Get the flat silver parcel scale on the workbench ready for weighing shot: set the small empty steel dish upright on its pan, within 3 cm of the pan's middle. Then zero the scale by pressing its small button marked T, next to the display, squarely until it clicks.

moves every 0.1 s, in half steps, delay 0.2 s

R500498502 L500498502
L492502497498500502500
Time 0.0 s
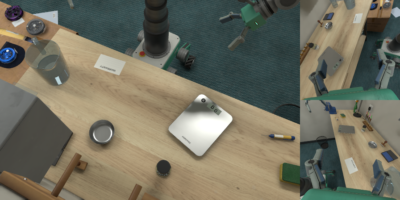C565 R442669431557552437423507437116e362639534 L562684398428567486493514599116e543603449

L481508490493498507500
L464518477487496515500
L443528463482494523500
L428534456480492526500e511514465
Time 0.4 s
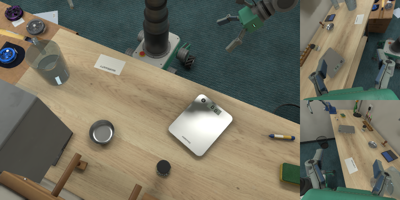C565 R442669431557552437423507437116e362639534 L558686395424562481491519598116e544604447

L418532451478492528500e508518457
L412528450480490528500e508520457
R502496504 L410526452483488529500e504524456
L408522452488486527500e494526457
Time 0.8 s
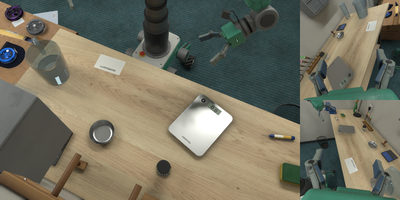C565 R442669430557552437423507437116e362639534 L540694384415542469481530593116e546607439

L406518452492486525500e481528460
L404514454496484522500e469526469
L403512456501482516500e460524480
L401510455505480512500e451520492
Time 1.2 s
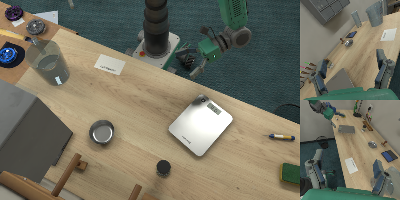C565 R442669431557552437423507437116e362639534 L520699373413524458466530589116e543612431

L401512455511478509500e444518501
L401512455516476505500e439516511
L403512456518476502500e436516519
L404514454522476498500e436516523
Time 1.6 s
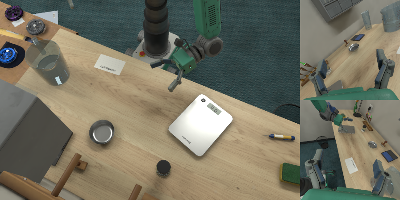C565 R442669431557552437423507437116e362638534 L499702363418522447450521584116e532616431

L406518454524474496500e436520523
L408522452525474494500e440524519
L410528452527476490500e447528509
L416534453527476488500e454534498
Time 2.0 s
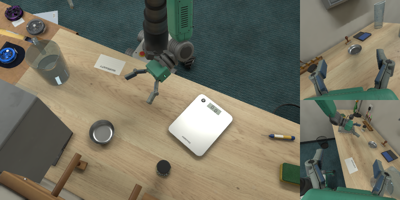C565 R442669431557552437423507437116e362638534 L478707352430534438436509577116e519620436

L422540451527476486500
L432548452525476484500
L442550453523478486500
L455550460517484489500
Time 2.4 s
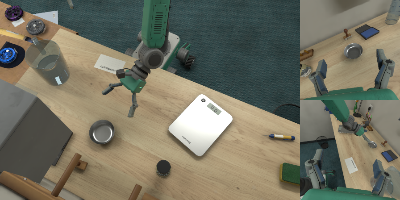C565 R442669431557552437423507437116e362638534 L461717341445553436424501565116e512628433

L471544467
L480532476502498498500
L489520485
L497508494
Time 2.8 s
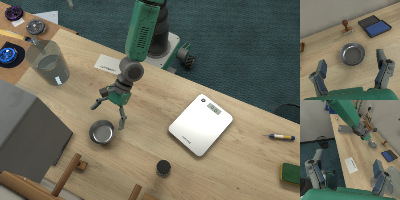C565 R442669431557552437423507437116e362638534 L453727334453561437420500560116e509638426

hold
L502496500
hold
hold
hold
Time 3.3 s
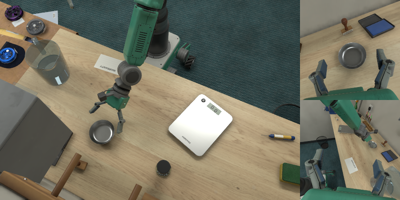C565 R442669431557552437423507437116e362638534 L452728333453561437420500560116e508639425

hold
L506494503
hold
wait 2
L496508496
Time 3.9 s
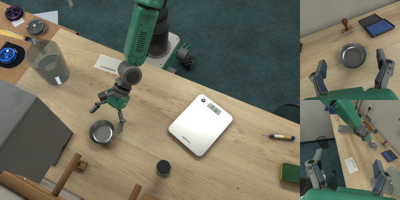C565 R442669431557552437423507437116e362638534 L452728333453561437420500560116e508639425

L491520489
L486536481
L480544472498500502500
L484542475
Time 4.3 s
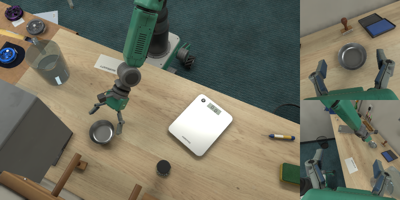C565 R442669431557552437423507437116e362638534 L451731331453561437420500560116e507644422

L488532481
L493520487
L497512494500500500500
hold
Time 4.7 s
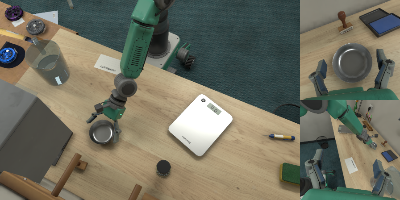C565 R442669431557552437423507437116e362638534 L447740326453561436420500560116e505654418

hold
hold
L502496502500500500460
L502498500500500500460
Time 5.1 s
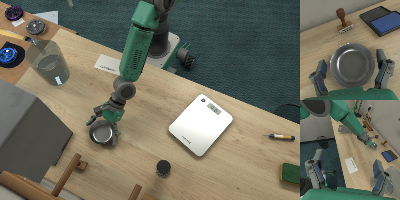C565 R442669431557552437423507437116e362638534 L446742325453561436420500560116e505655418

L504498500500500500460
hold
hold
L502496502500500502460
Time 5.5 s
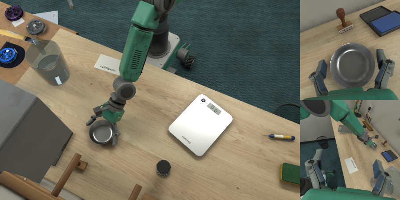C565 R442669431557552437423507437116e362638534 L446742325453561436420500560102e505655417

L502496502500500502490
L502498502500500500490
L504490502500500500490
L504476502
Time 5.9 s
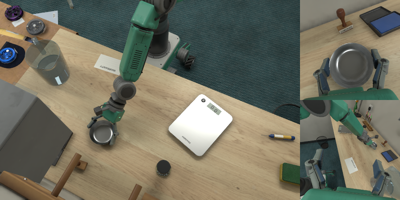C565 R442669431557552437423507437116e362638534 L446742325453561436420500560100e505655417

L516458501
L536438503
L562438505500494500500
L588454508500488500500
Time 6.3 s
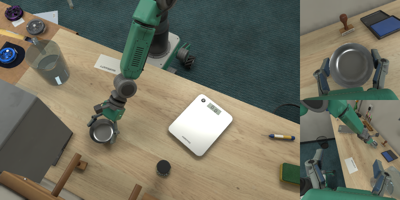C565 R442669431557552437423508437116e362638534 L450734325453560436420500560100e509648418

L604474507500482500500
L608486505500480500500
R502498500 L608492503500480500500e511476511
L610494505500480500500
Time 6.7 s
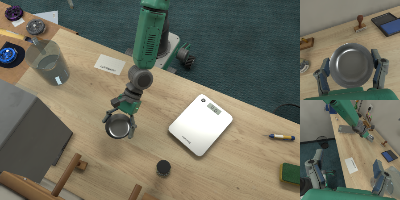C565 R442669431557552437423507437116e362638534 L470727326460560431413500550100e511637424

L612496506500480500500
L612500506500480498500
L610500505500480498500
L610502505500480500500
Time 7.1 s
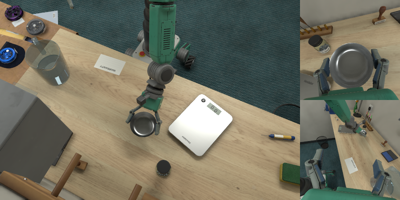C565 R442669431557552437423507437116e362638534 L494727327471560426407500537100e514632426

L610504505500480500500
L610506505500482500500e507504489
L608506505500482500500e505508486
L606508507500482500500
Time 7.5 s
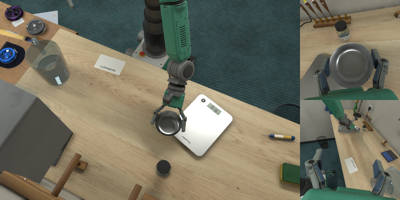C565 R442669431557552437423507437116e362638534 L514728328480560423403500525100e516630425

L594512506500486500500
L580516505
L558516505500498498500
L534514503
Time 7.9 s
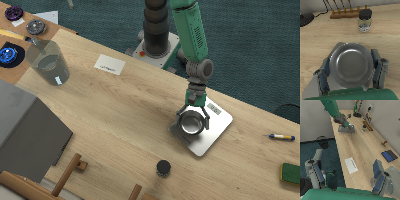C565 R442669431557552437423507437116e362638534 L537731329488560421401499514100e522632420

L514508501
L504504502
hold
hold
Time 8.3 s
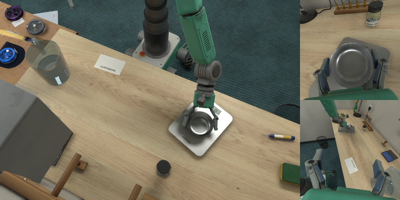C565 R442669431557552437423507437116e362638534 L542734330489561421401500514100e523633418

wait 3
L498494502
L496494502
hold
hold
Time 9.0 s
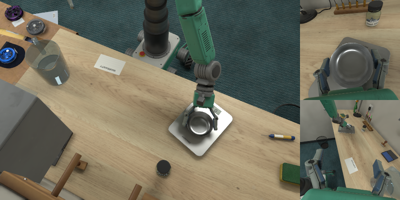C565 R442669431557552437423507437116e362638534 L541734330489561421401500514100e523633418

hold
L502500502
L502504504
L502508504
L502508502
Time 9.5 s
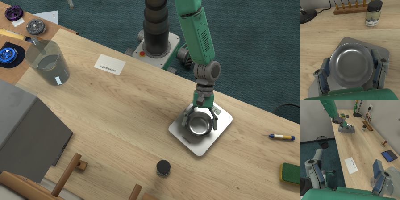C565 R442669431557552437423507437116e362638534 L541735330489561421401500514100e523634418

L502506502
L502508502
L502508502
L502508502
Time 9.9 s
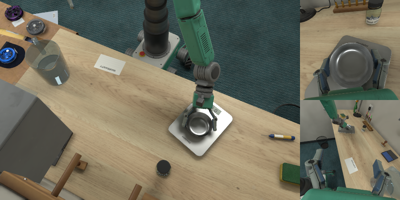C565 R442669431557552437423507437116e362638534 L542737330489561421401500514100e522636417

L502496502
hold
hold
hold
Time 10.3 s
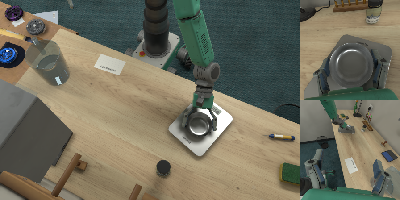C565 R442669431557552437423507437116e362638534 L542737330489561421401500514100e522636417

hold
hold
L500498502500500500516
hold
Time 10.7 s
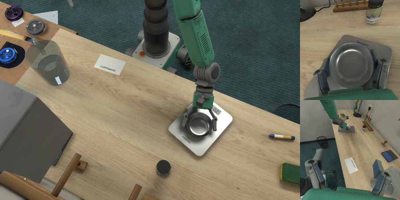C565 R442669431557552437423507437116e362638534 L542737330489561421401500514100e522636416

hold
hold
hold
hold
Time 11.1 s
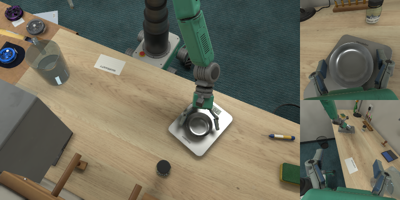C565 R442669431557552437423507437116e362638534 L542737330489561421401500514116e522636416

L502492504
L503482510
L502472518504500500500
L504466524514500499500e518460524
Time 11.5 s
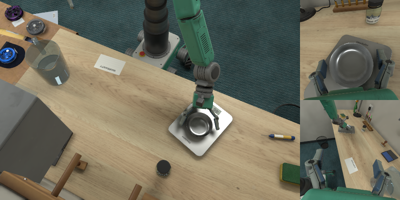C565 R442669431557552437423507437116e362638534 L542736331489561421401500514116e522635417

L504462526522500498500e538446527
L506460529526500496500e570436526
L506464525524500496500
L505474516516500497500
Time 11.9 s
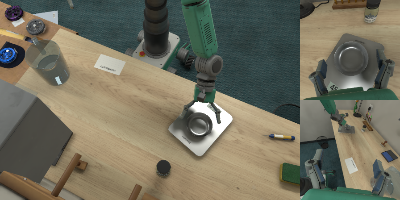C565 R442669431557552437423507437116e362638534 L542729336490571431401500514116e531623423

L501484508508500499500
L500492504504500500500
hold
hold
